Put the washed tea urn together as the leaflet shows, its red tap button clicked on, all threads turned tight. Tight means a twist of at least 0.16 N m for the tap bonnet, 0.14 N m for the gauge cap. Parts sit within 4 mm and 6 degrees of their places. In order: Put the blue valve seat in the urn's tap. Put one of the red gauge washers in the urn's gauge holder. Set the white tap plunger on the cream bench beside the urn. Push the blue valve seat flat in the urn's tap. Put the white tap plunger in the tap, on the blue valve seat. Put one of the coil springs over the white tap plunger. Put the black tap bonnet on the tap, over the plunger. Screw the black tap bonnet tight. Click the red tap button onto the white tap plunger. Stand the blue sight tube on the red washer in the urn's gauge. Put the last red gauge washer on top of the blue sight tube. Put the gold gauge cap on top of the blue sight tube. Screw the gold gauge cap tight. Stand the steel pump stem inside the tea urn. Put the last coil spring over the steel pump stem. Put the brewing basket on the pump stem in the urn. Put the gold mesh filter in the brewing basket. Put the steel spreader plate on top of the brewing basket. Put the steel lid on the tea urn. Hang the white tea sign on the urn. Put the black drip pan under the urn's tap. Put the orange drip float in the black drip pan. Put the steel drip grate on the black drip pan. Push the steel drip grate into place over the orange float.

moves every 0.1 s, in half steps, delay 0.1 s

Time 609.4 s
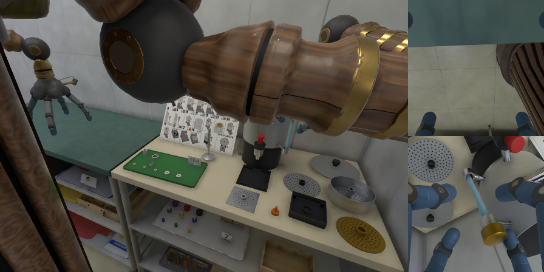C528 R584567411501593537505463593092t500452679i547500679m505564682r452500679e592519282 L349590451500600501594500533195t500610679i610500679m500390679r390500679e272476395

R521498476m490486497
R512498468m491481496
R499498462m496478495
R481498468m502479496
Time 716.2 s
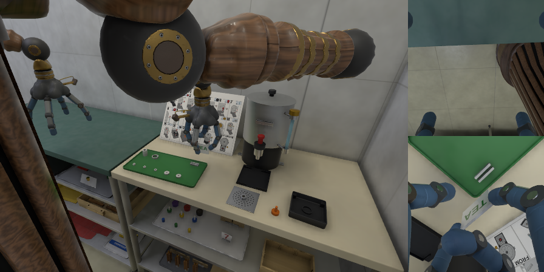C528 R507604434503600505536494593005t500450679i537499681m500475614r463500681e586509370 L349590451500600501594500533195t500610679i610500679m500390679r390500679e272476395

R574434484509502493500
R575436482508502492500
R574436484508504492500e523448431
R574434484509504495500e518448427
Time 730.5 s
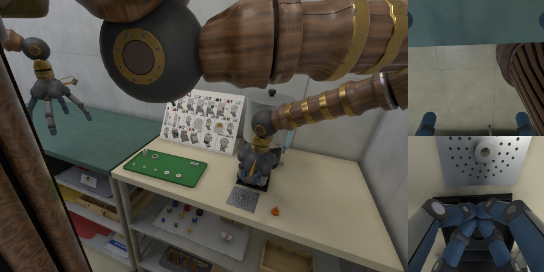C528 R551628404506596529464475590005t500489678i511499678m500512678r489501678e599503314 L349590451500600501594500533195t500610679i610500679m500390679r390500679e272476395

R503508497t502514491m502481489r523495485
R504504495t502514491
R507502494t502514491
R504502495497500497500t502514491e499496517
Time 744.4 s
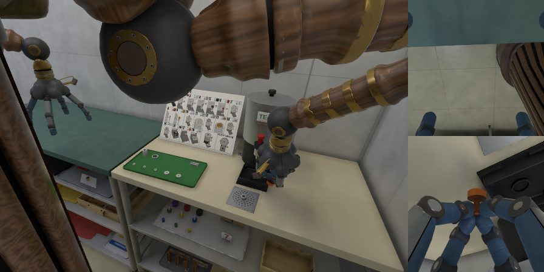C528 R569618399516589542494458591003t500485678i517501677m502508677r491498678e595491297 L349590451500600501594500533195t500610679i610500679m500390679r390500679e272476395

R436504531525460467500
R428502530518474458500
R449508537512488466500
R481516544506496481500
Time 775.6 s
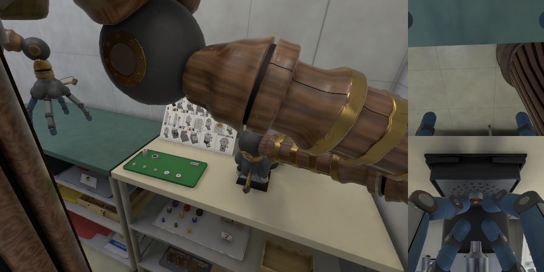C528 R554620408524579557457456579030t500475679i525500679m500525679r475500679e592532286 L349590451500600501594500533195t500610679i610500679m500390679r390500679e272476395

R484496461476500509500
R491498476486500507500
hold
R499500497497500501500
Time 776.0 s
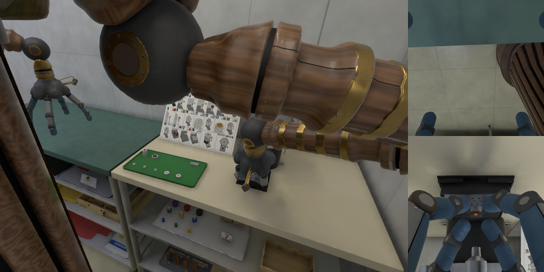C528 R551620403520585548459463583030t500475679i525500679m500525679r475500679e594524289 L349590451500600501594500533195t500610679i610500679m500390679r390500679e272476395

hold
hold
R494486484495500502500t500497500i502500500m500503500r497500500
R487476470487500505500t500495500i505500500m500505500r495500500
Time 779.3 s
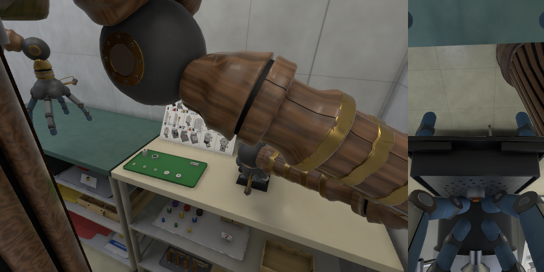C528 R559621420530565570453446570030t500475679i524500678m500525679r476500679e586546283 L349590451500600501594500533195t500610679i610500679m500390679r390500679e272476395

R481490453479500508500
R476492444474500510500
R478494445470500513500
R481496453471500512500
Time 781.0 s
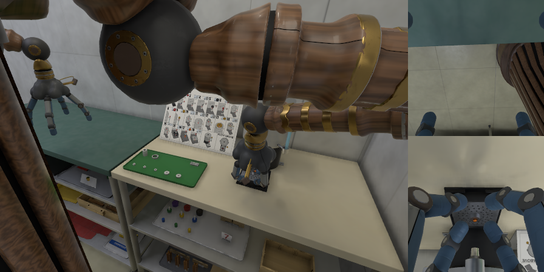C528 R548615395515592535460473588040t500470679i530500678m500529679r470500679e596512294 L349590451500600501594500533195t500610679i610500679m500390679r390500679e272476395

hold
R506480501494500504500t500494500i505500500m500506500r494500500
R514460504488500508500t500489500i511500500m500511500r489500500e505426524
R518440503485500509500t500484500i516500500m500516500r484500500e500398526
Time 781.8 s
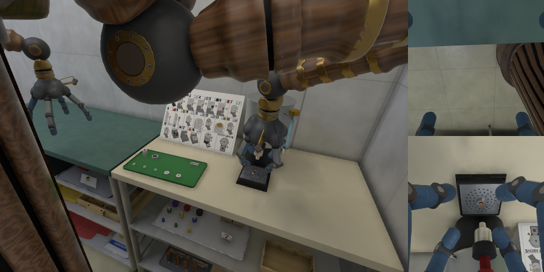C528 R553593396506598519463485592079t500450679i549500678m500549679r451500679e594479299 L349590451500600501594500533195t500610679i610500679m500390679r390500679e272476395

R509422493493500501500e488472477
R506438492496500498500e492490477
R504458491499500497500e491482485
R503480493
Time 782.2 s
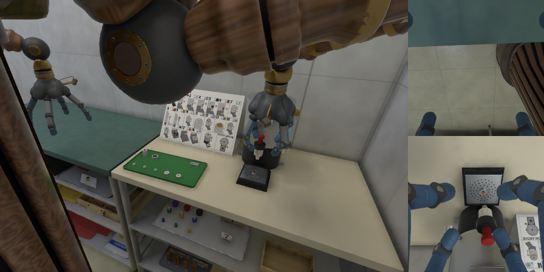C528 R554580394506599516463488592080t500450679i550500678m500550679r450500679e591473295 L349590451500600501594500533195t500610679i610500679m500390679r390500679e272476395

hold
hold
hold
R499498497
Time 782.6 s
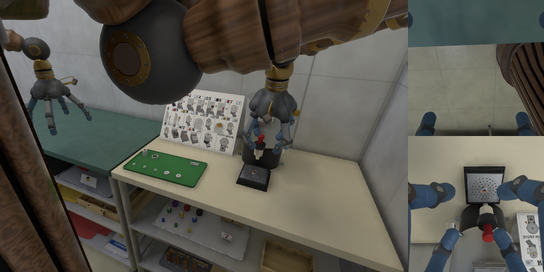C528 R555579394506599515463488592080t500450679i550500678m500550679r450500679e591472294 L349590451500600501594500533195t500610679i610500679m500390679r390500679e272476395

hold
hold
hold
hold
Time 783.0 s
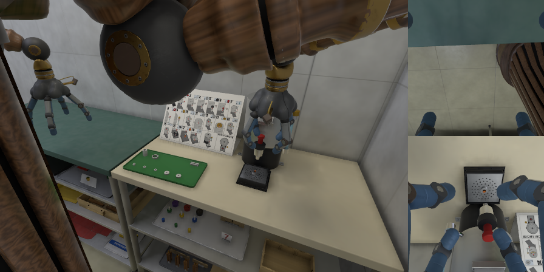C528 R554579394506599515463488592080t500450679i550500678m500550679r450500679e590472294 L349590451500600501594500533195t500610679i610500679m500390679r390500679e272476395

hold
hold
hold
hold
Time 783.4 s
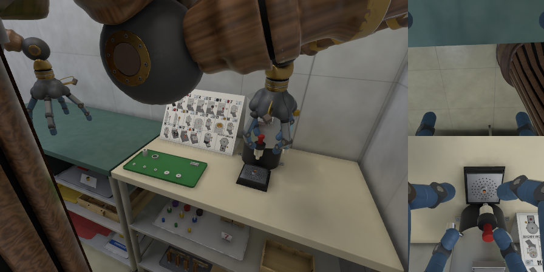C528 R554579394506599515463488592080t500450679i550500678m500550679r450500679e590472294 L349590451500600501594500533195t500610679i610500679m500390679r390500679e272476395

done
